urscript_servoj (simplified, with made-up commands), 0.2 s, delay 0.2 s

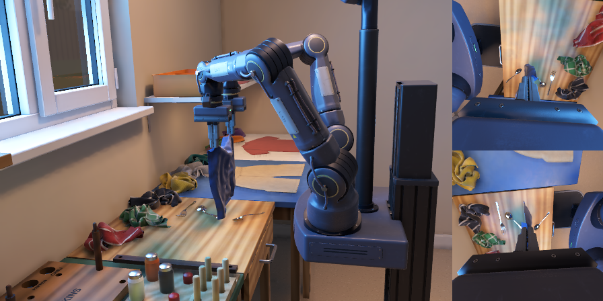R joints -10 14 9 92 -22 81 -67, 428 -179 1056, 0 -1 -100, -100 0 0, 2. L joints -16 28 25 85 -27 83 -44, 429 36 1055, 0 -1 -100, 100 0 0, 1. Torso joints 467. Base. Camera 41 1355 1353, 25 -94 -23, -97 -25 -4
right: servoj([-0.1761, 0.2524, 0.1509, 1.6113, -0.3812, 1.4090, -1.1645])
right: rq_move(251)
left: servoj([-0.2784, 0.4915, 0.4430, 1.4841, -0.4688, 1.4553, -0.7628])
left: rq_move(252)
set_torso([0.467])
set_base([0.000, 0.000, 0.0000])

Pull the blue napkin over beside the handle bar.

right: servoj([-0.2018, 0.2862, 0.1593, 1.5807, -0.3832, 1.4188, -1.1235])
right: rq_move(255)
left: servoj([-0.2444, 0.4736, 0.4371, 1.4851, -0.4673, 1.4585, -0.8056])
left: rq_move(244)
set_base([0.000, 0.000, -0.0002])
